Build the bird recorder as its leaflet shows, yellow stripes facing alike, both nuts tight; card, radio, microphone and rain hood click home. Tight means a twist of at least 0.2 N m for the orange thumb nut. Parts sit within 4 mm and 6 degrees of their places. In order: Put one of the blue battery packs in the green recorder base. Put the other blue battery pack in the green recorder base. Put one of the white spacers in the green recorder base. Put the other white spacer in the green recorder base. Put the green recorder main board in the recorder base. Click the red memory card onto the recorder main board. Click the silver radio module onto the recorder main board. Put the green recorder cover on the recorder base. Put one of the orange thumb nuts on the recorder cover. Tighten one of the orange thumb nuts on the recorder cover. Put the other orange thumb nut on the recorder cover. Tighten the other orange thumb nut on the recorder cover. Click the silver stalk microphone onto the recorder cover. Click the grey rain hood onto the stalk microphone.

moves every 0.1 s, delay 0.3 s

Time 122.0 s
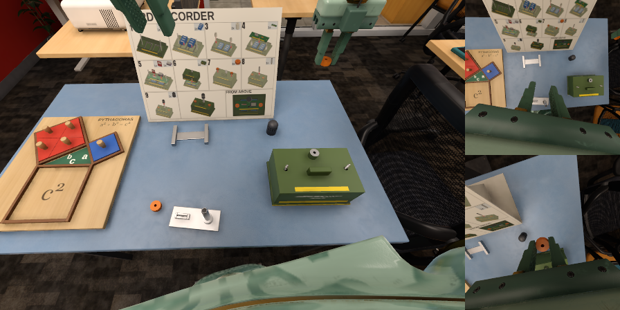C557 R556565360501600501600499500024e605516306 L470527314507594534598499483029e403494267

L447501481499486501500
L448502481499486501500
L456503483499487501500
L467503488499490501500
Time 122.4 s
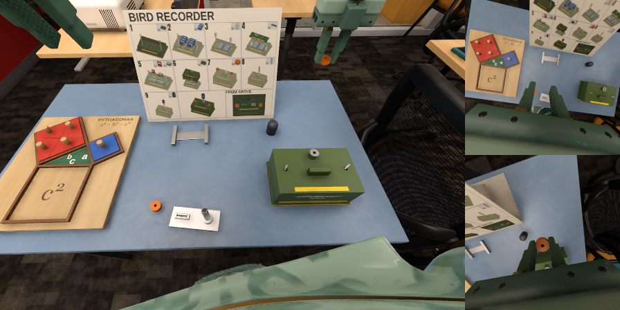C557 R556565360501600500600499499024e604515306 L448528305499594535600499504029e388495252

L482502494
L494501498
hold
L500500499500500500500
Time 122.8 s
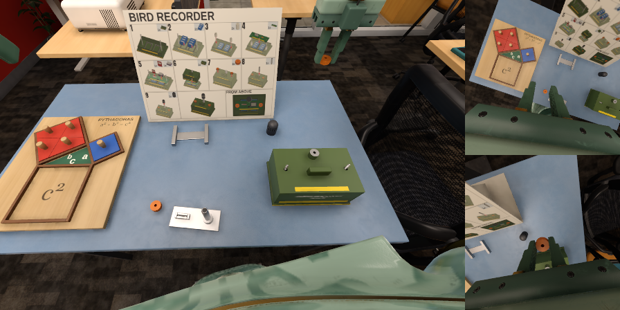C557 R556565360501600501600499499024e604515306 L434529300494594534598499518029e380498242

hold
L500500500
hold
hold
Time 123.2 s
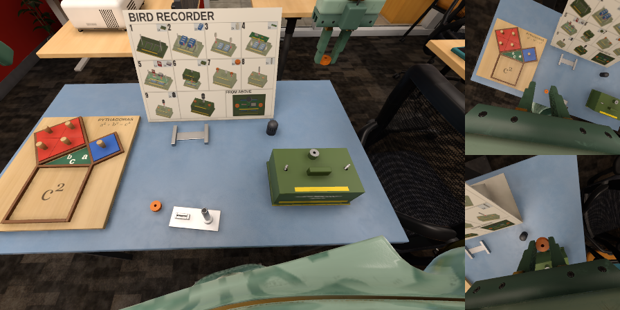C557 R556565360501600501600499499024e604515306 L433529299494594534598500518029e380498241

hold
hold
B496499497
B485496487
R501499498 B470494474
